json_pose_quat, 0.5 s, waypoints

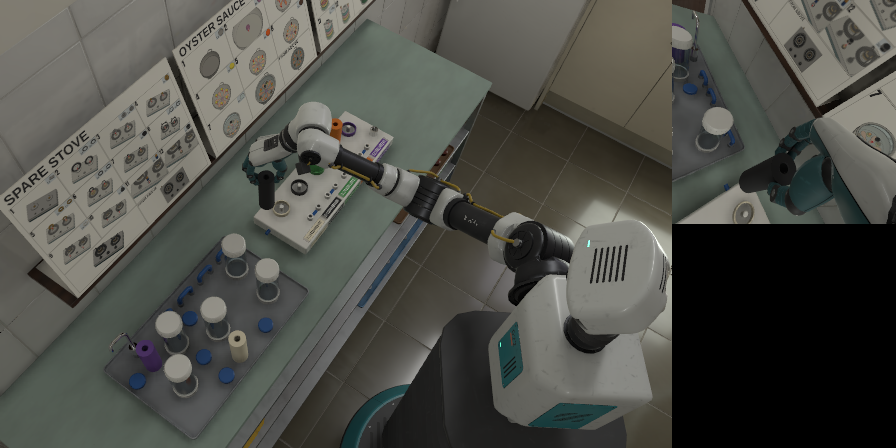R 540 -486 265, 0 0 -100, 100 3 0, 31, tips 15 24 124, 24 70 125, 6 70 125, -10 42 56, -22 42 51. Base. Camera 437 354 1485, -5 -51 -86, -100 -3 8
{"arm": {"position": [0.540, -0.486, 0.265], "rotation": [0.001, 0.696, 0.718, 0.000], "gripper": 0.031, "thumb": [0.015, 0.024, 0.124], "index": [0.024, 0.070, 0.125], "middle": [0.006, 0.070, 0.125], "ring": [-0.010, 0.042, 0.056], "little": [-0.022, 0.042, 0.051]}, "base": [0.000, 0.000, 0.000]}

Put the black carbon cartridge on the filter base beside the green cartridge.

{"arm": {"position": [0.472, -0.600, 0.196], "rotation": [0.000, 0.697, 0.718, 0.000], "gripper": 0.016, "thumb": [0.016, 0.039, 0.120], "index": [0.023, 0.061, 0.123], "middle": [0.006, 0.063, 0.123], "ring": [-0.010, 0.041, 0.057], "little": [-0.021, 0.041, 0.051]}}
